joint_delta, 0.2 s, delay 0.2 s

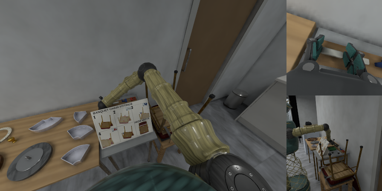R joints 98 10 44 84 38 51 117, 954 -1 786, 77 -8 -64, -10 -100 1, 67. Torso joints 657. Camera 126 -38 1515, 68 -34 -65, -44 -90 0

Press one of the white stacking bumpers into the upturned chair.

R500499500501500502501490
